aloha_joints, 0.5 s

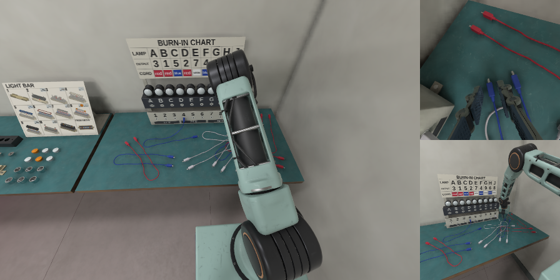R joints -14 57 -24 89 -11 19 64, 667 -137 34, 31 -39 -87, -77 -63 0, 30. Torso joints 357. Camera -3 130 708, 64 -4 -77, -6 -100 0
[-0.239, 0.994, -0.425, 1.550, -0.190, 0.328, 1.110, 0.22, 0.357]

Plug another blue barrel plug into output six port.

[-0.240, 1.016, -0.427, 1.545, -0.186, 0.313, 1.116, 0.22, 0.357]
